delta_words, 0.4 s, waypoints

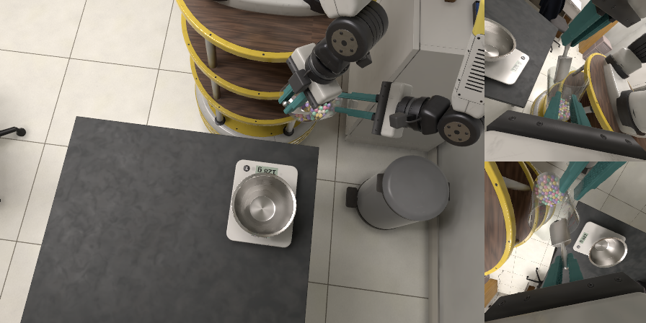R 106 765 348, -30 95 -4, 46 11 -88, 15. L 240 812 371, -68 61 41, 14 -44 89, 22. Camera 1745, 1 96 27, 100 -1 0

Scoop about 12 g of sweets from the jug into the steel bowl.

R right 28 down 50 away 21 tipaway 0 close 14 L up 1 tipaway 0 close 22
